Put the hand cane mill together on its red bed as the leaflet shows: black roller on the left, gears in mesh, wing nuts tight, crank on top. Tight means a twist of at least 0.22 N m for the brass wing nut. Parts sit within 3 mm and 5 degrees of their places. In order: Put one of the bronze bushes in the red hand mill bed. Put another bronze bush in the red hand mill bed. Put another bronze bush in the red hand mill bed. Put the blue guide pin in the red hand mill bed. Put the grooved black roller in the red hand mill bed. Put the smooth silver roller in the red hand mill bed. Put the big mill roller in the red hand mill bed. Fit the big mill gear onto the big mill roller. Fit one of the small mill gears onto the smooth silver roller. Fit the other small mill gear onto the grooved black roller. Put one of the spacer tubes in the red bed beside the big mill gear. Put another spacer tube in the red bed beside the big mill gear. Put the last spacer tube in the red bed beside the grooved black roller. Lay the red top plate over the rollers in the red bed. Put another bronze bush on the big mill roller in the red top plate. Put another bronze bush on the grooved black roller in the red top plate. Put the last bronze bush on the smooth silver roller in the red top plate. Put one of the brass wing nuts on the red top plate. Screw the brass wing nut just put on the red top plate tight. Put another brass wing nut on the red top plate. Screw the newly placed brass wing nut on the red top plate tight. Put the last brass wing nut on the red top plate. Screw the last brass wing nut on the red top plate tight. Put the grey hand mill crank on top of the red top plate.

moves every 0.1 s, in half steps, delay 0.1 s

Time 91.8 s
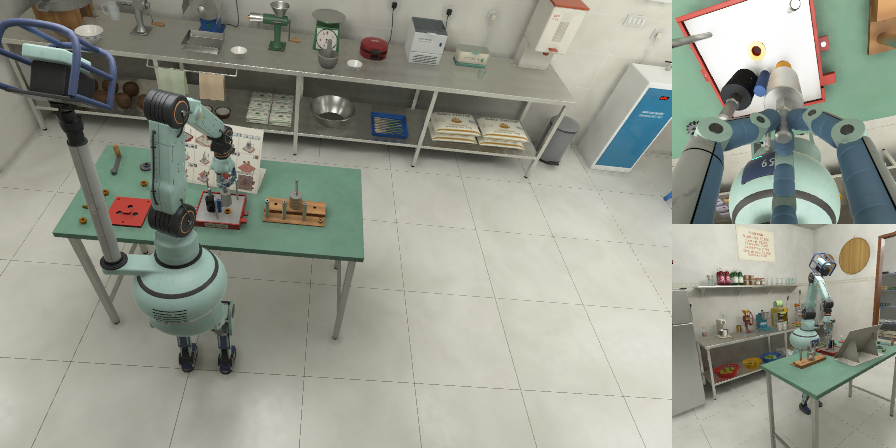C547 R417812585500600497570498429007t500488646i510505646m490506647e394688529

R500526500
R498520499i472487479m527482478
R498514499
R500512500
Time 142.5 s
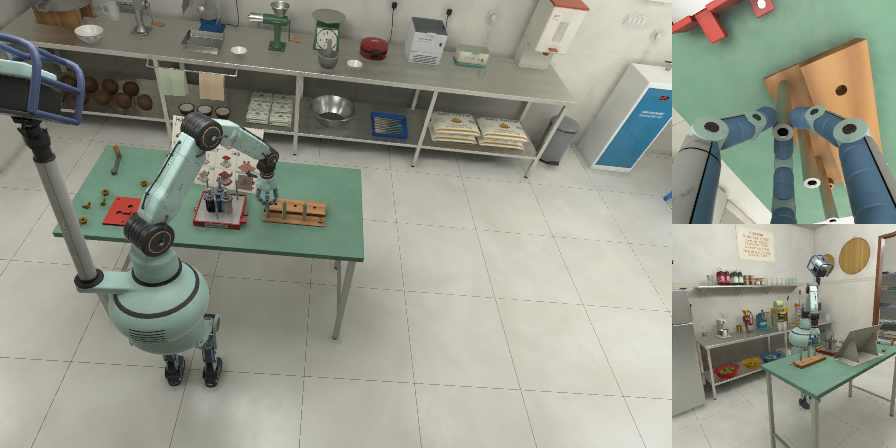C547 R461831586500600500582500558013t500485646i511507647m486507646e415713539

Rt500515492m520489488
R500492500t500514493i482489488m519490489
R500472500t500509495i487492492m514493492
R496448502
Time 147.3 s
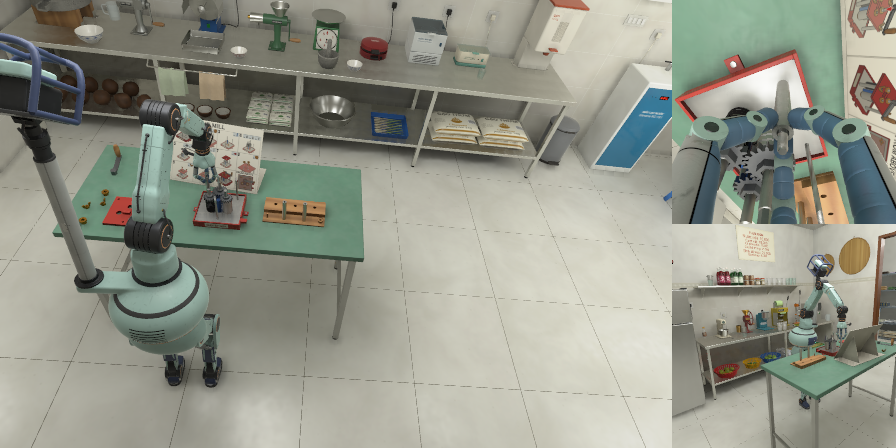C547 R393826607500600500578500562012t500486646i511506646m487507646e383706542

Rt500510495i488492492m513493493
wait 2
Rt500508497i490494495m510495495
R500498500t500503499i497498499m503498499
Rt500499500i501501500m499501500
Rt500497500i503501500m497502500
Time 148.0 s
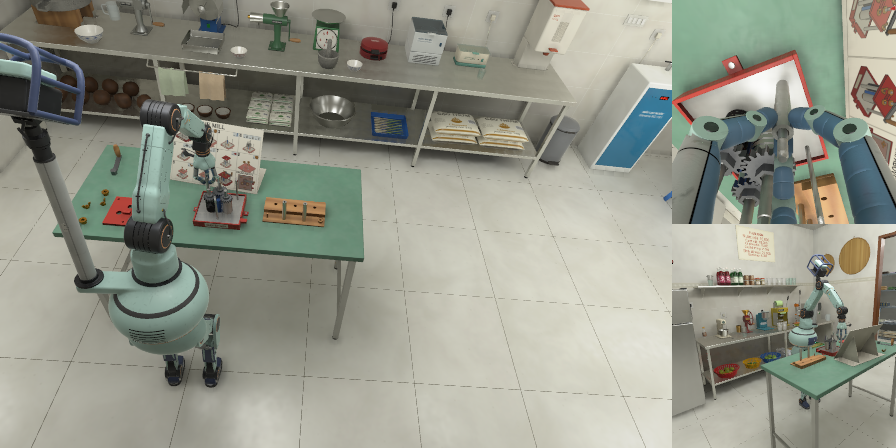C547 R394827607500600500578499562013t500485646i512506647m487507646e383706543

Rt500496499i503502499m497502499
hold
Rt500499500i504503500m498501500
R500488500t500499501m498501501
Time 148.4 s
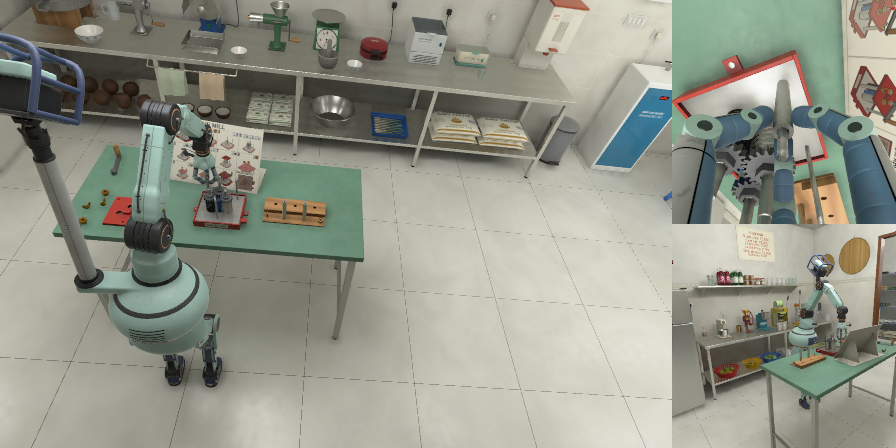C547 R394827607500600500578499562020t500481645i515508646m484509646e383706543

R500466500t500499501
R503438500t500497501i503502501m498502501
R510412497i502501500
R528406493
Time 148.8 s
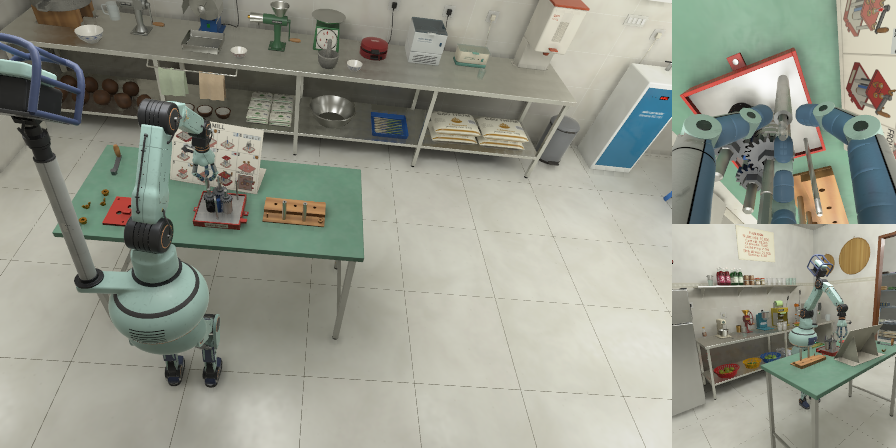C547 R394819607500600501578499562025t500480646i518510647m482510647e383703539

R554422488
R580448482497500500500
R601476478m499500500
R611500475
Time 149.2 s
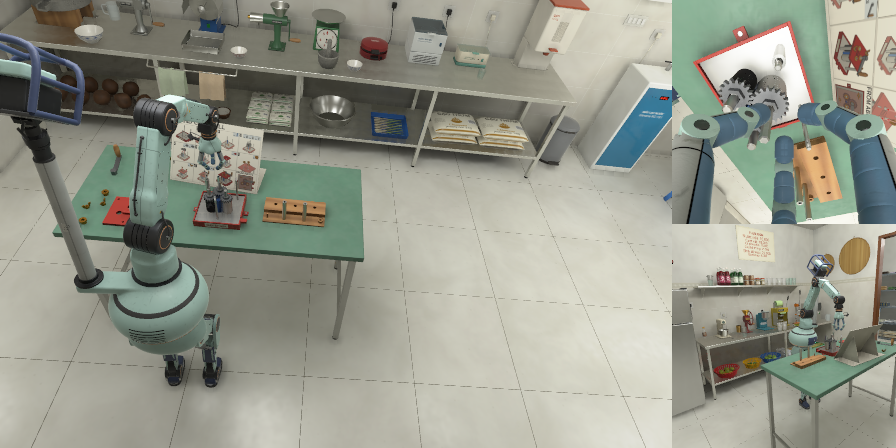C547 R405802604500600500578500562028t500478647i519511646m481511647e385698531

R613516472
R610528472
R610536472
R609538474
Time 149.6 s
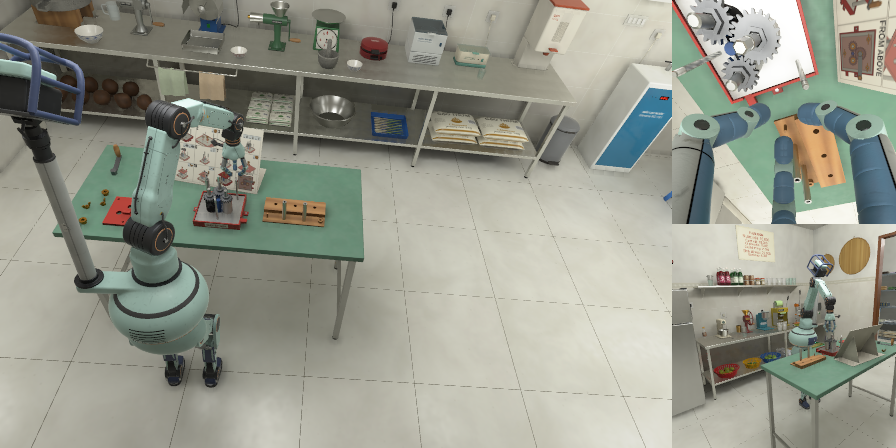C547 R429805598499600500578501562028t500478647i519511646m480511647e395700532

R610538472
R610540472
R609540474
R605536476
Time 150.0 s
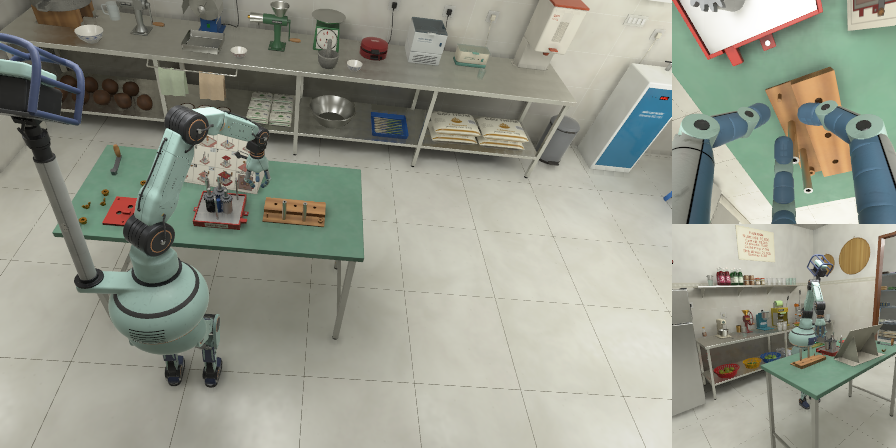C547 R454813592499600500578501562029t500478647i519511646m480511647e407706535

R601534475
R585530479
R561524485
R536514492
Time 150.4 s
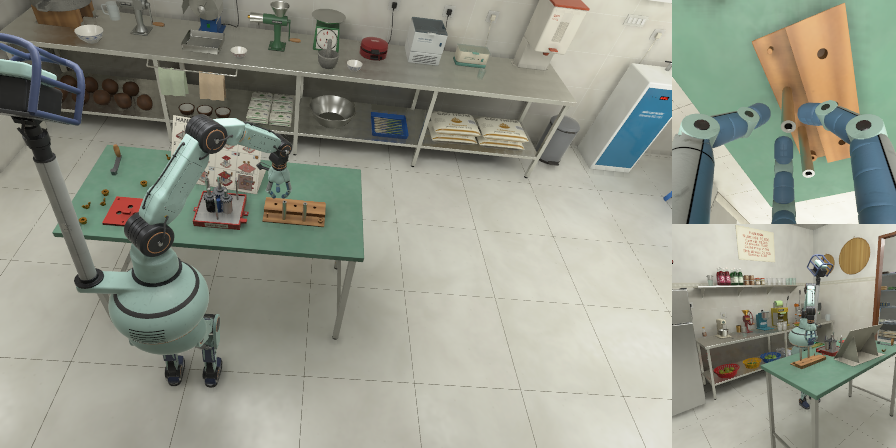C547 R475820587500600500578501563029t500478647i519511646m480511647e420715537

R514504495
hold
R500500500500500500500
hold
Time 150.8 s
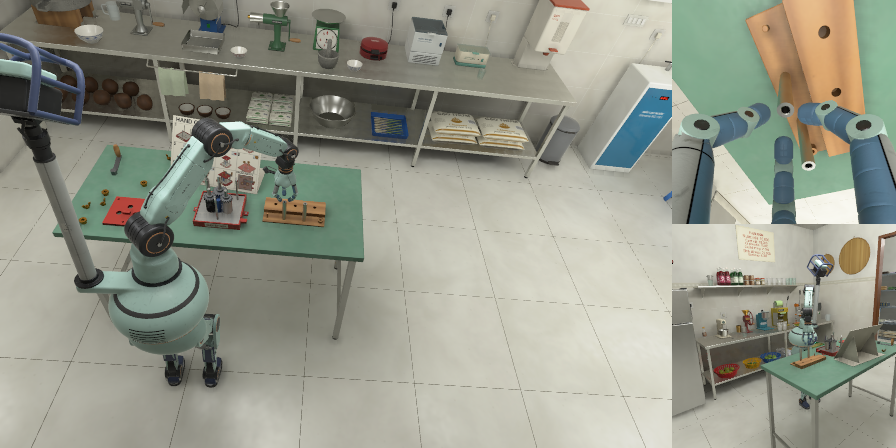C547 R480822585500600500578500562029t500478647i519511646m480511647e423717537

hold
R499518502
R498536503t500505500i496498500m505497500
R500540503
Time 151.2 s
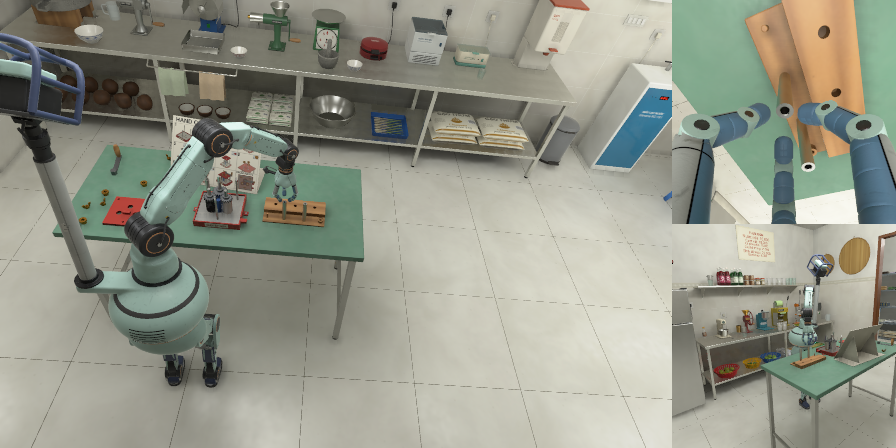C547 R480824585500600500578500563029t500478647i519511646m480511647e424718537

R500536500t500506500i496498500m505497500
R500522500t500506500i496498500m505497500
Rt500505500i496498500m505497500
Rt500506500i496497500m505497500
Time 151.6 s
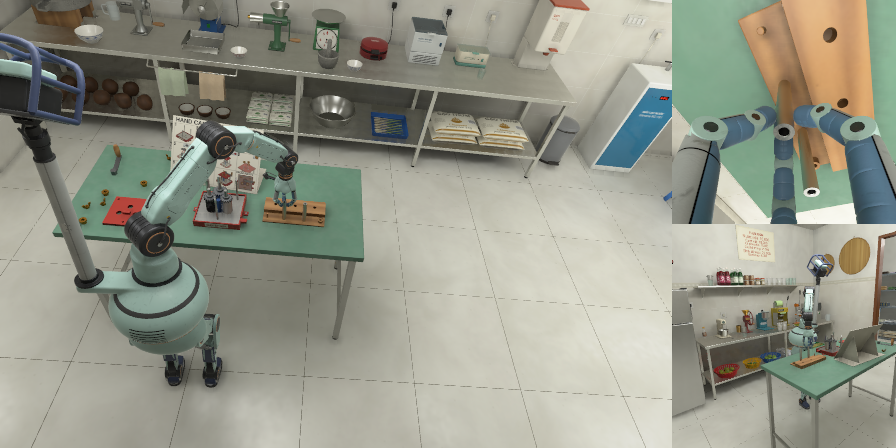C547 R480831586500600500578500562017t500484647i515509647m486508647e426721539

Rt500503498i496498498m505497497
Rt500509495i489493493m512493492
Rt500515491i481489488m519489487
Rt500516491i480488487m521488486
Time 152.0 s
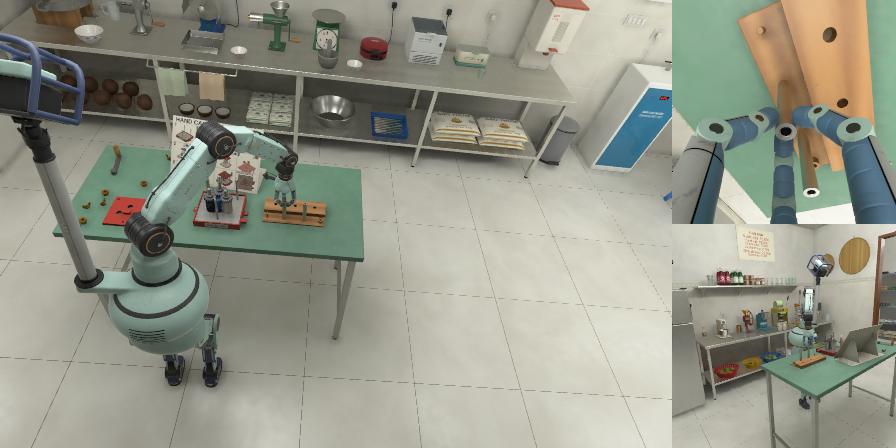C547 R480831586500600500578500563013t500486647i514508647m487507647e426721539

Ri481489488m520489487
R500496500
R500478500t500510495i487492493m514492492
R497456500
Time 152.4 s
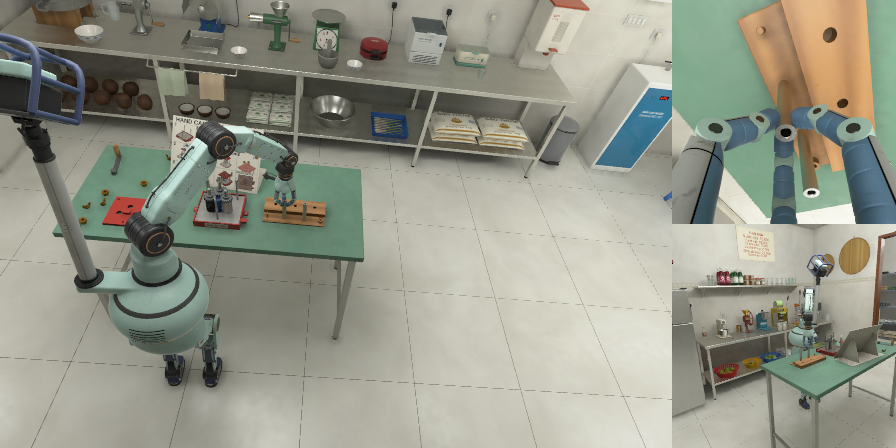C547 R480831586500600500578500563012t500487646i513508646m488507646e426721539

R490436503500498500500
R478422509500496500500i487492492
R453428520500494500500
R427440528500494500500
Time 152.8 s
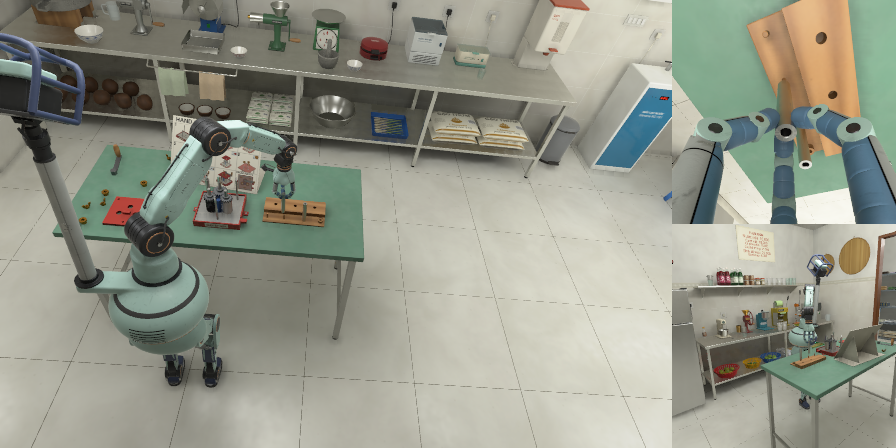C547 R478818587500600500577500564012t500487646i513508646m488507646e421715536

R413446530500492500500
R409448532499492502500
R408448534499492502500t500512494i485491491m516491490
R409450535499492502500t500514493i483490490m518490489
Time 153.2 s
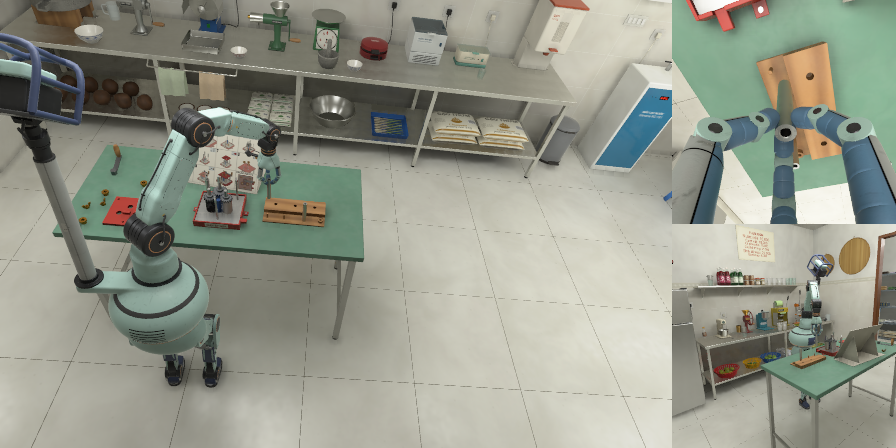C547 R460805593500600500573500568012t500487646i513508646m488507646e409706534

R411450533499492502500t500515492i481489488m520489487
R411452533500492500500
R413458533500494500500
R421468529500494503500t500513493i484490490m517490489
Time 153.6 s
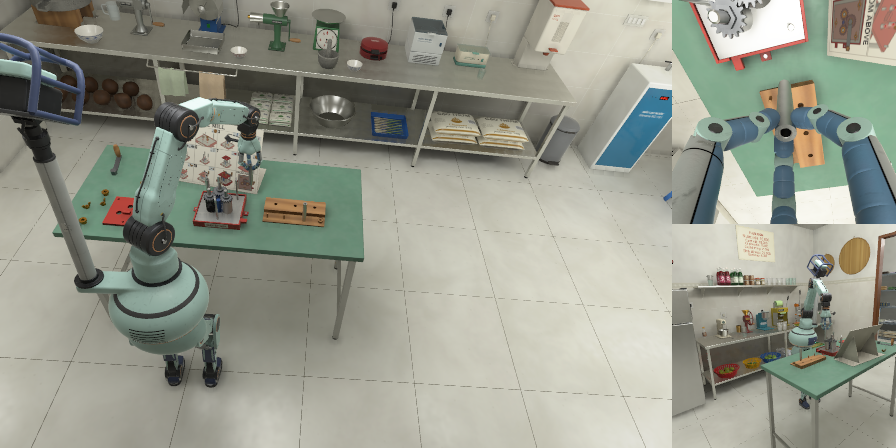C547 R440794600501600499569500572012t500487646i513508646m488507646e398701532

R441484523500494503500t500514492i482489489m519489488
R459496515t500513493i484490490m517490489
R480502507t500511495i487492493m514492492
Ri487492492
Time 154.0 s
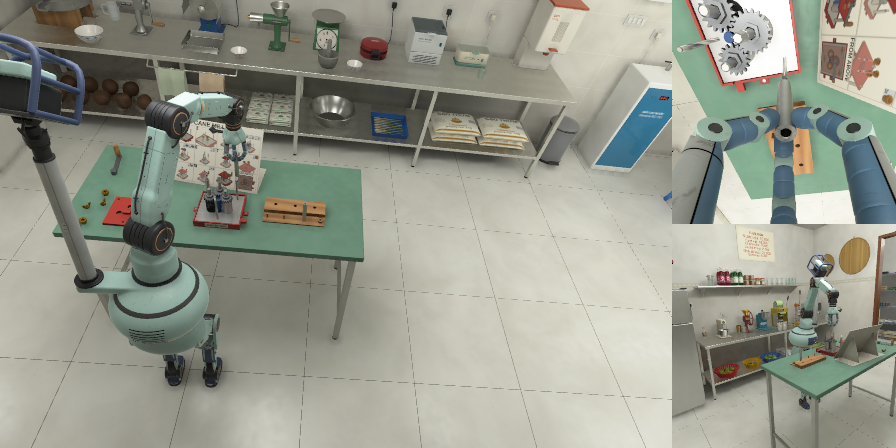C547 R426790605500600499566500575012t500487646i513508646m488507646e392700531

hold
hold
hold
R501504498
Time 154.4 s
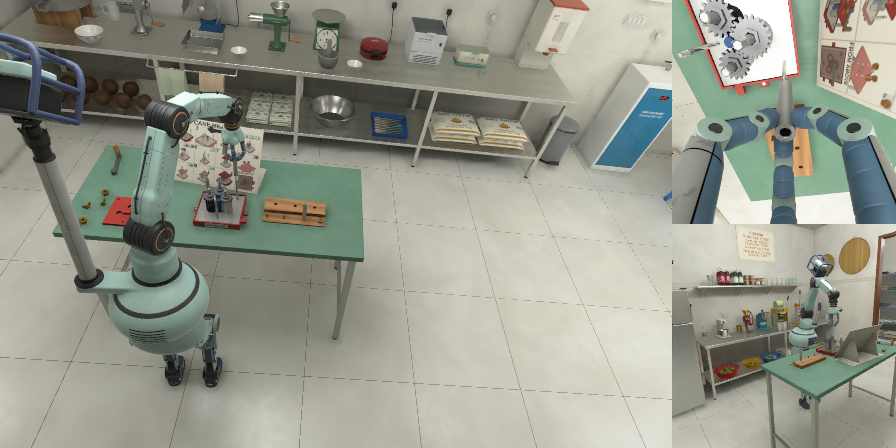C547 R425791606500600500566500575012t500487646i513508646m488507646e392700532

R502508497500500503500
R501510498
R500510500
R498510499
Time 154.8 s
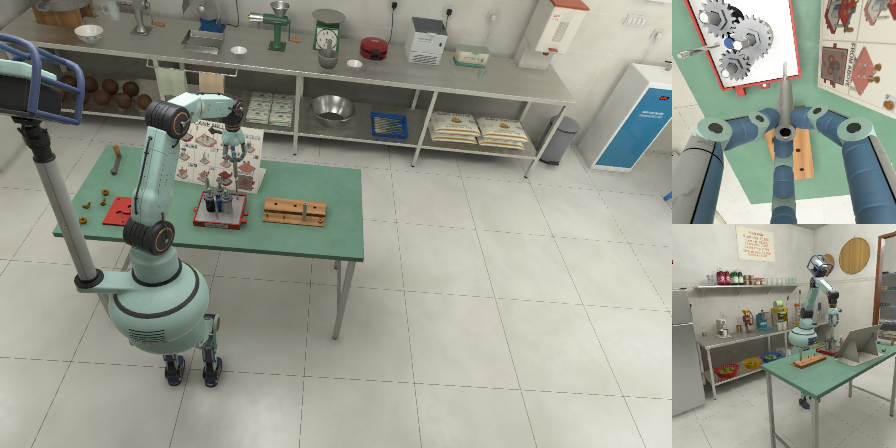C547 R426792605499600500567501575012t500487646i513508646m488507646e393700532

R498510499
R500512500
R500510500
R500506500
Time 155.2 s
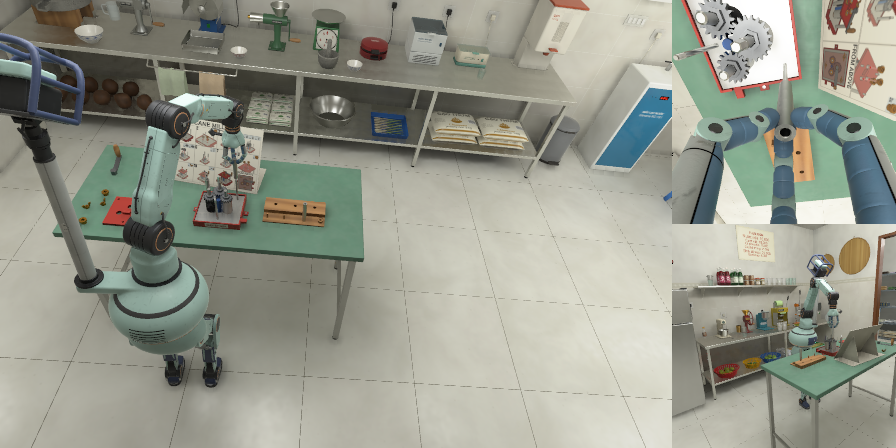C547 R425794605499600500566501575012t500487646i513508646m488507646e393700533

hold
hold
hold
R500512500
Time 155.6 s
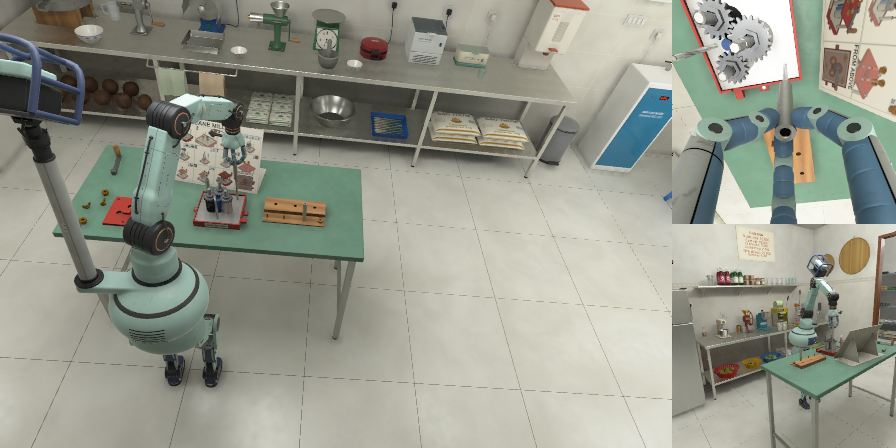C547 R425795605499600500566501575012t500487646i513508646m488507646e393700533

R500528500
R500544500
R501552498
R501558498
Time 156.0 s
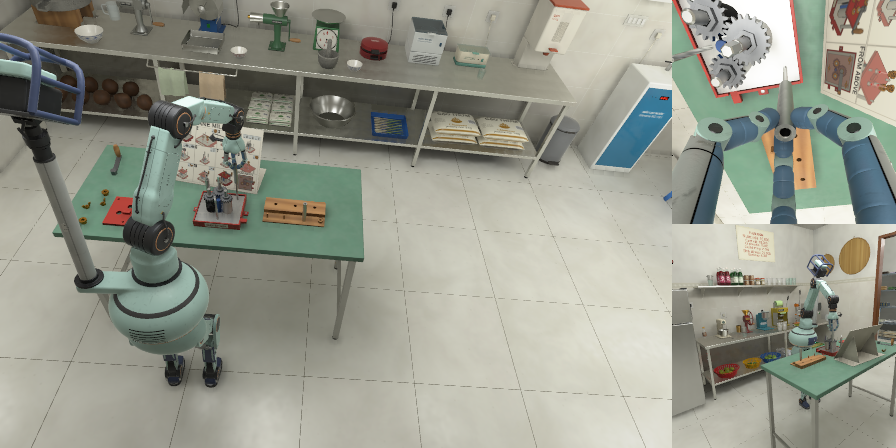C547 R425803605499600500566501575012t500487646i513508646m488507646e394702535

R500562500t500513493i485491491m516491490
R498562499t500512493i486491492m515492491
R498560499t500514493i485490491m517491490
R500554500t500515492i483489489m518489488
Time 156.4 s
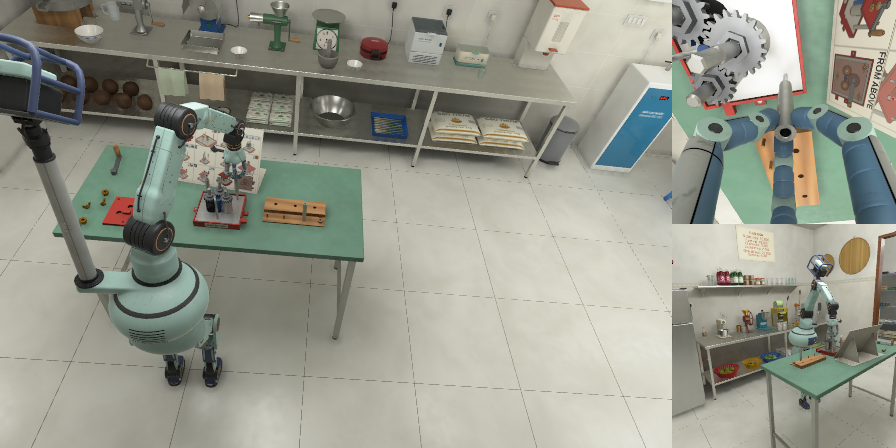C547 R425816605499600499566501575012t500487646i513508646m488507646e396706539

R500548500i481488488m519489487
R500538497t500513493i484490491m516490490
R500526497t500511495i487492493m513492493
R500512500
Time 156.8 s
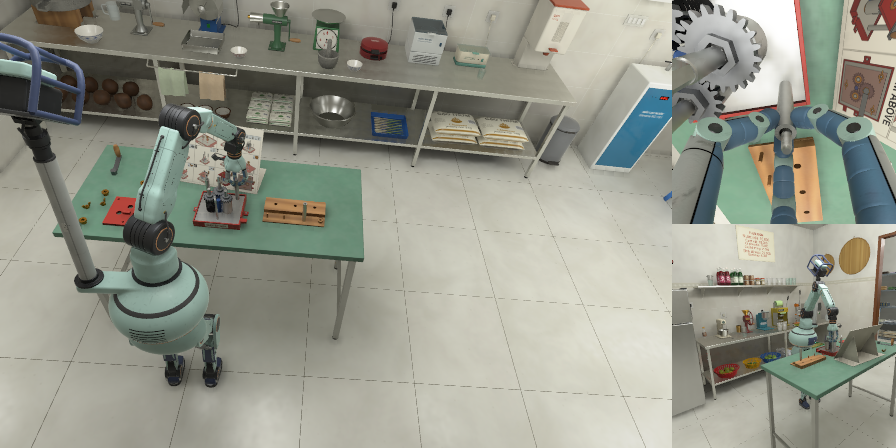C547 R425826605499600500566501575012t500487646i513508646m488507646e398710544

R500504500t500512494i485491491m515491491
Rt500511494i487492492m514492492
hold
Rt500508496i490494495m510494495
Rt500503499i496498498m504498498
R500496500t500499500i501500500m499500500
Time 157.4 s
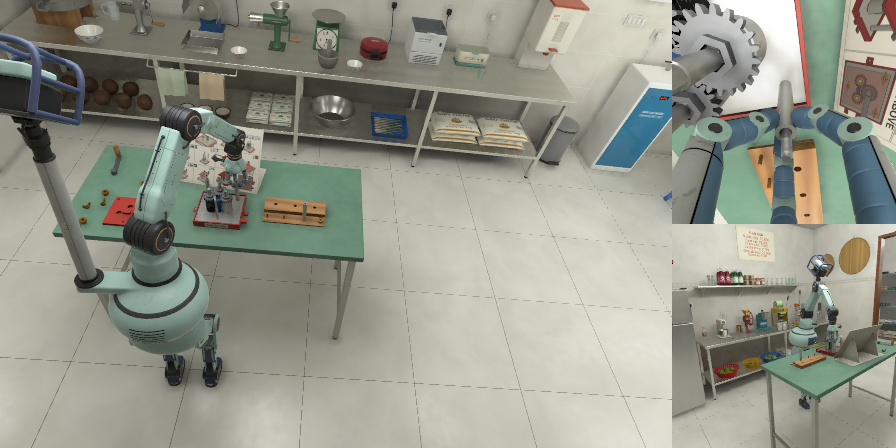C547 R425827605499600500566501575012t500487646i513508646m488507647e398710544

Rt500497500i503501500m497501500
Rt500495500i504502500m496502500
Rt500493500i505503500m495503500
Rt500495500i503502500
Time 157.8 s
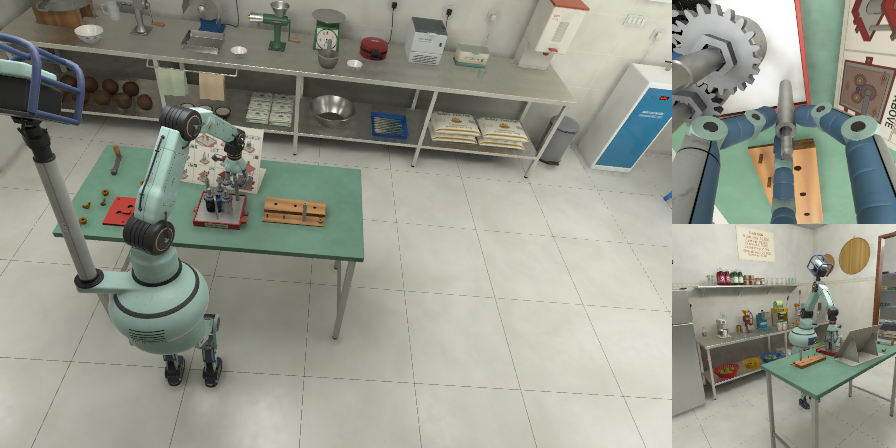C547 R425826605499600500566501575020t500483647i517509646m485508647e398710544

Ri501501500
R500482500
R500458500t500498500i501500500m499501500
R504438498500496500500
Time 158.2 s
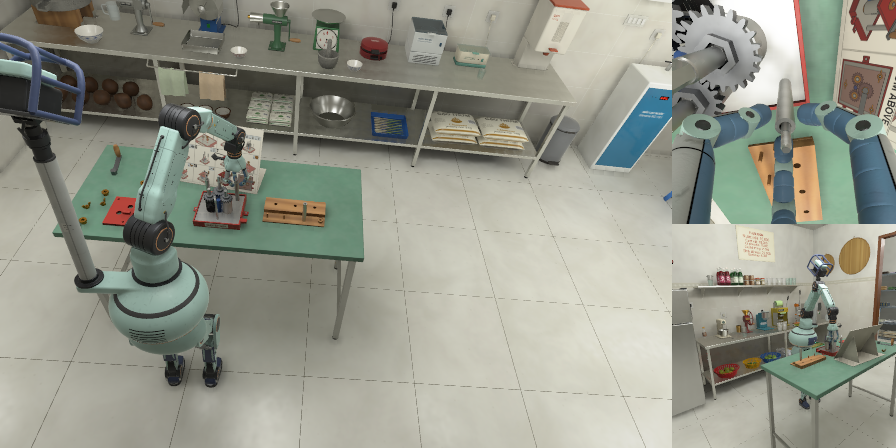C547 R425824605499600500566501575027t500479647i519511646m481510647e397710544

R511424496500494500500
R534440491498488499500
R563470485498482499500
R590498479500478500500
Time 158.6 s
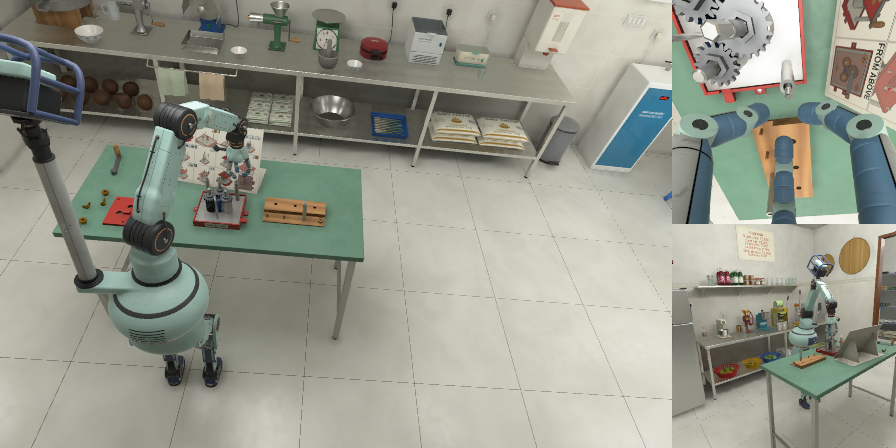C547 R431810604499600500561501579029t500477647i520511646m481511647e396705538

R609512474500474500500
R614520470500474500500
R615522468500474497500
R613522469500474497500
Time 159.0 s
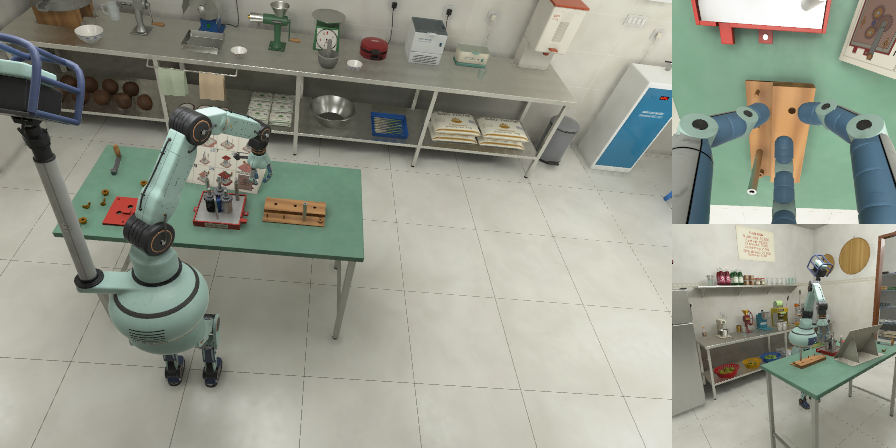C547 R454813598499600500545501590029t500477647i520511646m481511647e407708538

R611522470501474498500
R614524470501474498500
R617524470500474497500
R610522472500476497500
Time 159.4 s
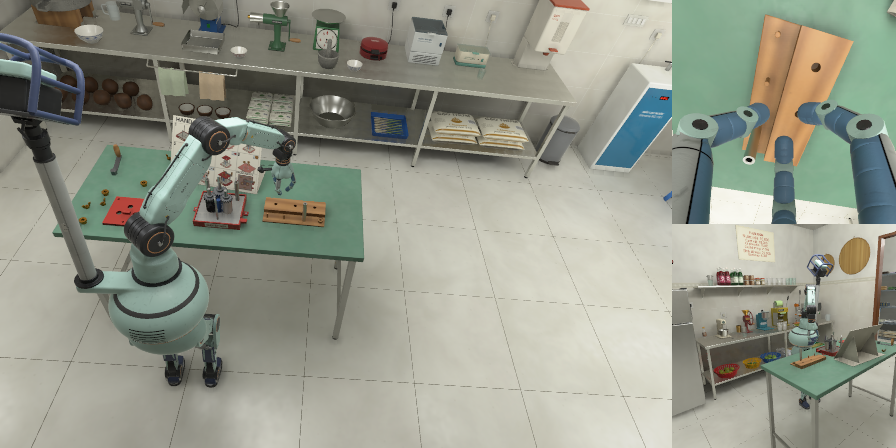C547 R480818591499600500526500597029t500477647i520511646m481511647e421717538

R602520473501478498500
R581516478501482498500
R556512484500486497500
R530506493500492497500
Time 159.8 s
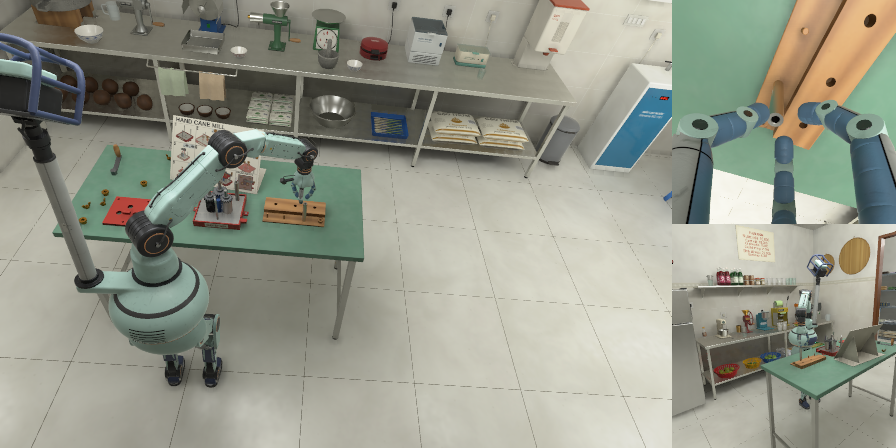C547 R500822586500600500510500599029t500477647i520511646m481511647e434728538

R511502498
hold
hold
R497518500
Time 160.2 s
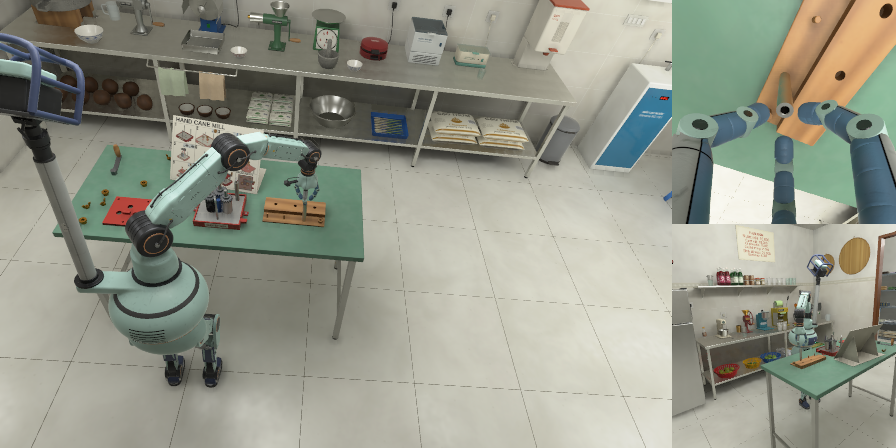C547 R503822585501600500508500600029t500477647i520511646m481511647e437730537

R497536500t500505500i496498500m505497500
R499542502
R500536500t500505500i496498500m505497499
R500522500t500505500i496498500m506497499
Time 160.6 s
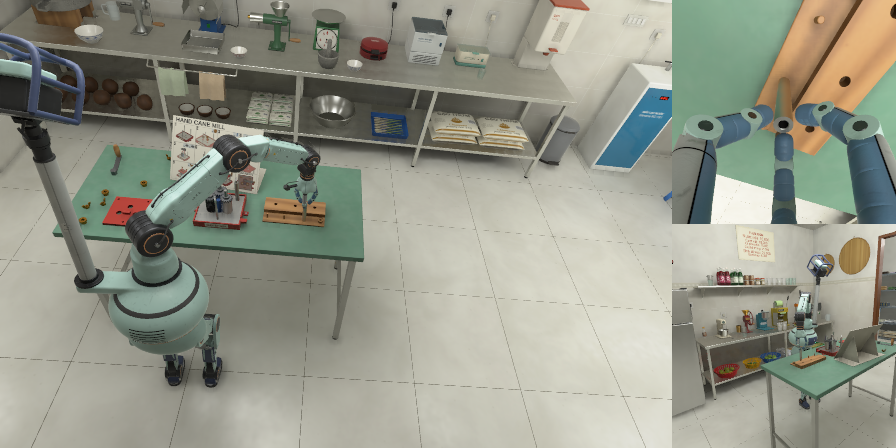C547 R502829585501600500508500600021t500481647i517509646m484509647e438733538

R500506500502500501500t500505500i496498500m505497500
Rt500505500i496498500
Rt500503498i497498498m503498498
Rt500508496i489494494m511494493
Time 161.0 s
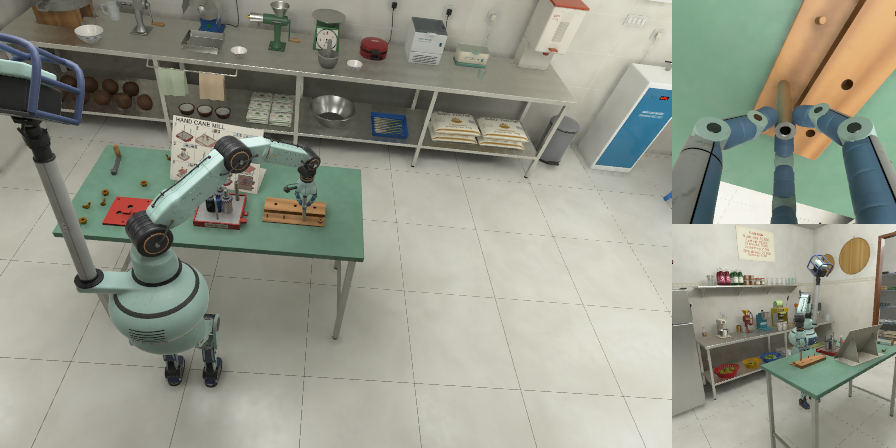C547 R502831585500600500508500600015t500485647i515508647m487507648e438734539

Rt500514492i482489488m518490487
Rt500516492i480489488m519489487
Rt500515492i480489488
R500496500m517490489
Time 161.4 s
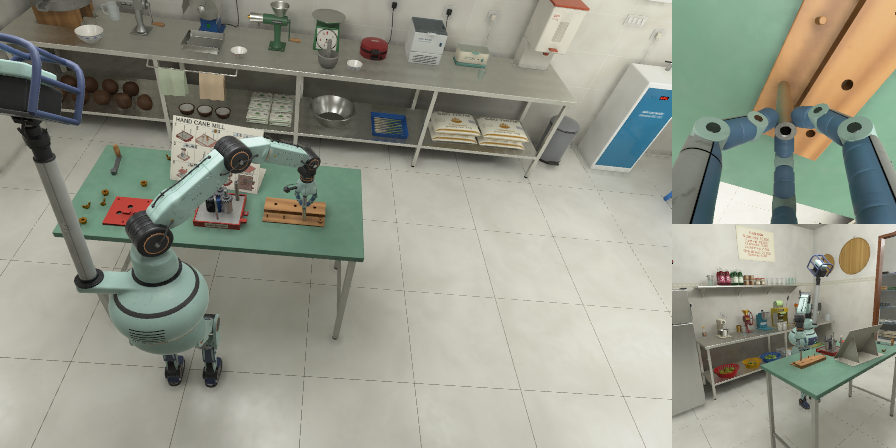C547 R502831585500600500508500600012t500486646i514508646m490506645e438734539

R500474500
R497450500i481488488
R486432499
R468426496
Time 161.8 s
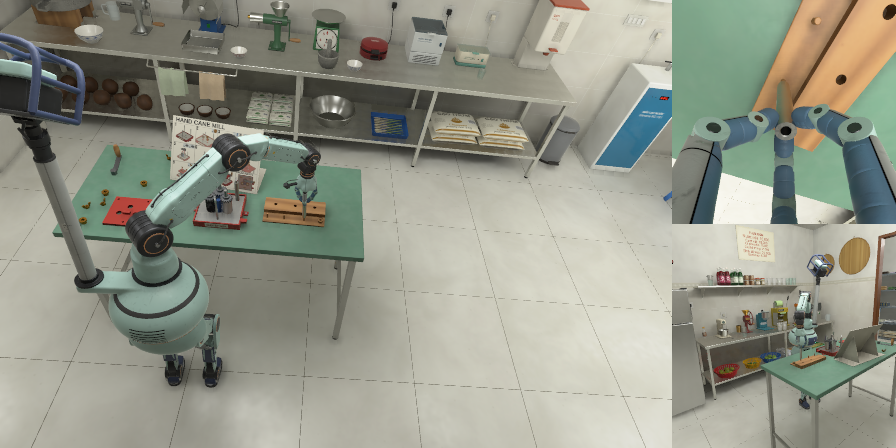C547 R502824585500600500508500600012t500486646i514508646m489506645e437731538

R436438492499498502500
R407454488
R392462488500498500500
R386462486
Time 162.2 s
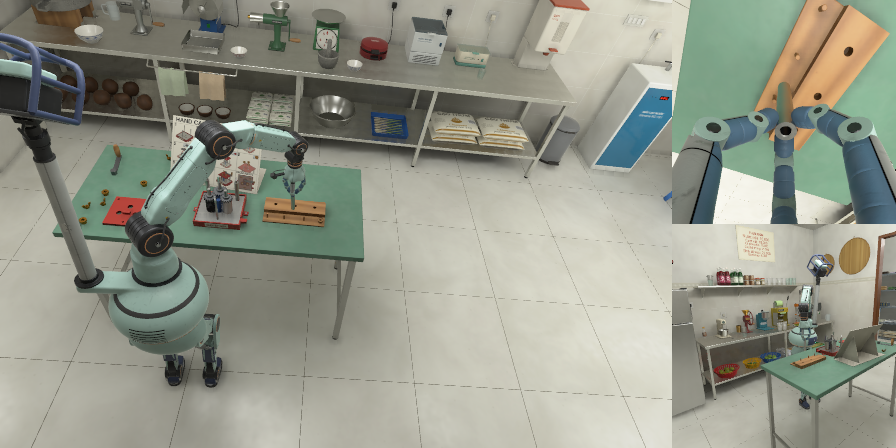C547 R486811583500600501507499600012t500486646i514508646m489506645e426717534

R386464486499498502500
R386464486
R388464487499498502500
R388464487
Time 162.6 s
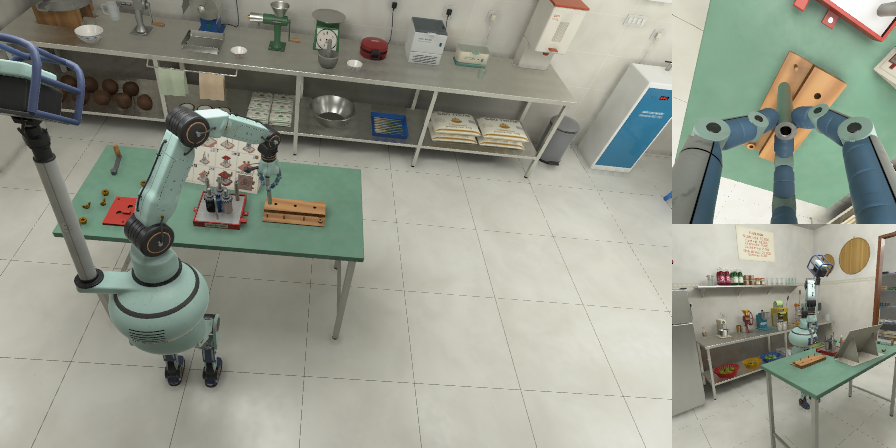C547 R461803580501600501506499600012t500486646i514508646m489506645e408702527

R386464486499498502500
R386464486499496502500
R385464487
R387466488
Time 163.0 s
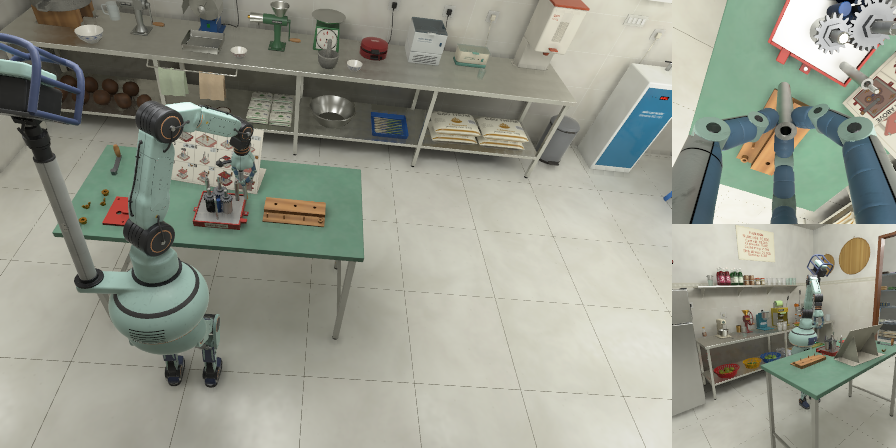C547 R436796577501600501504499600012t500486646i514508646m489506645e392692517

R392470488i481487487m518491489
R400476488499498502500
R424488491
R449498495
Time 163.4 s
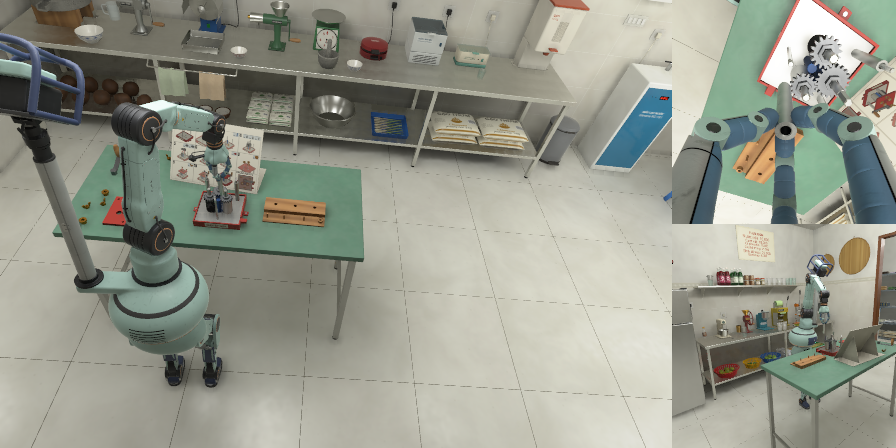C547 R413790574502600501503499600012t500486646i514507646m490507645e381687505

R474502498
Rt500512494i482492490m513491492
Rt500510495i484495492m509492494
hold
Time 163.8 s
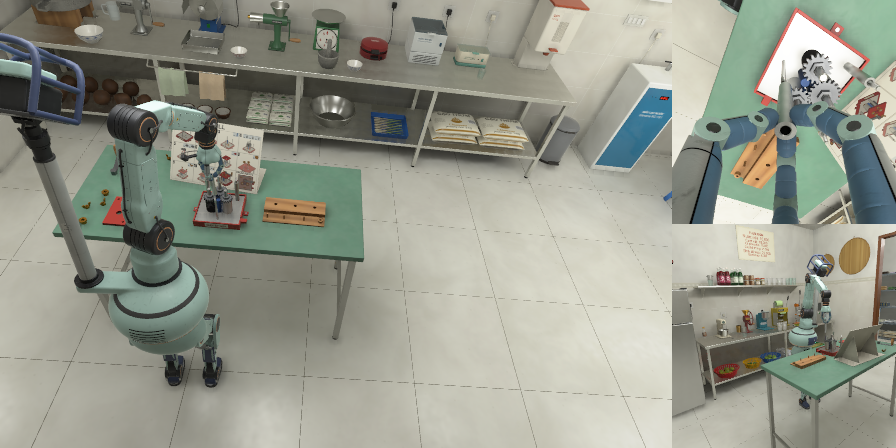C547 R408790573501600500503500600012t500486646i515506646m491508645e379687503

R500500500500498503500m510491494
R503504500498500506500
R507508500496500509500
R507510500495500506500
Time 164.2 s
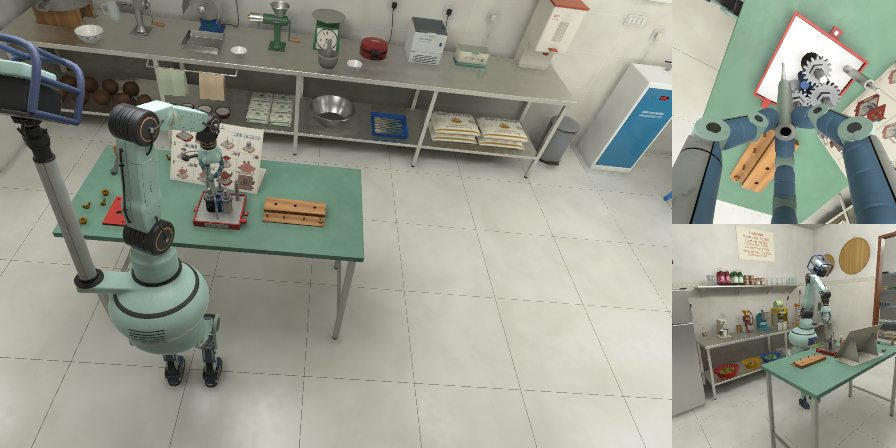C547 R409791573497600499503501600012t500486646i514508646m489507646e379687504

R503510500
R498510499
R498510499
R500510500
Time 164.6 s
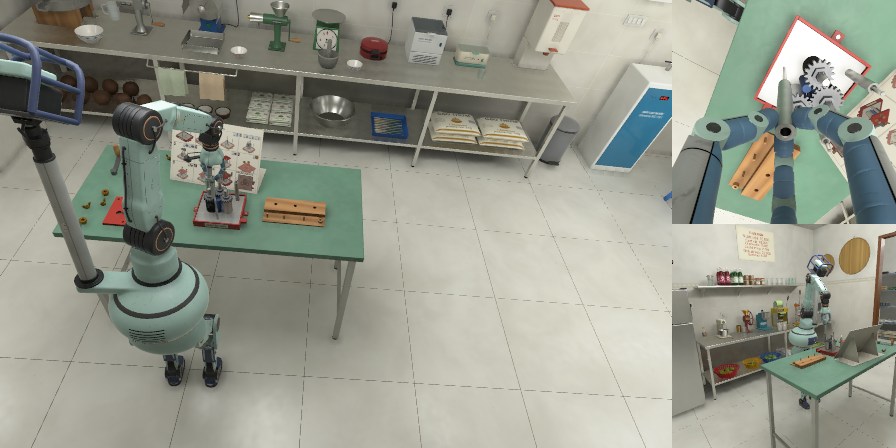C547 R409793573496600498503503600012t500486646i513509646m488506646e381688506

R502510501i486491492m513493492
R500500500t500512494i485489491m516492491
R500498500
Ri484489490
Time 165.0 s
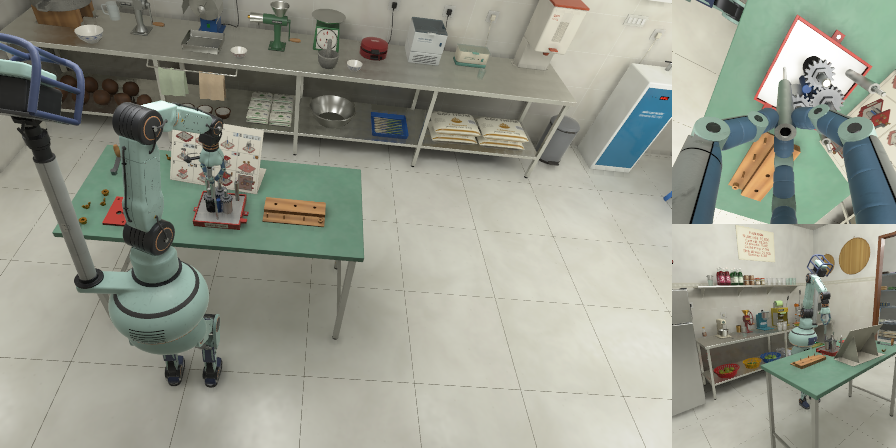C547 R409793573496600498503503600012t500486646i514508646m489506646e381688507

Ri483490490
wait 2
R500490500t501510495i486492492m512493493
R500480500
R500484500
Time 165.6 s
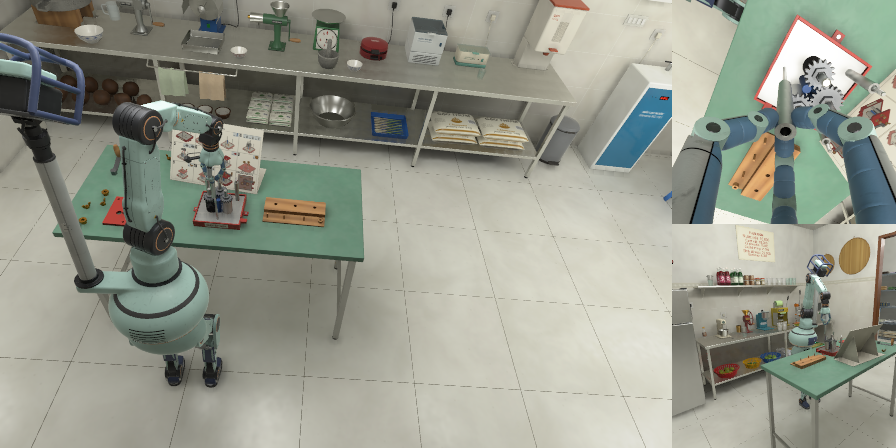C547 R409793573496600498503503600012t500486646i514508646m489507646e381688506

Ri486491492
hold
hold
R500502500501500498500
R498506499504500495500
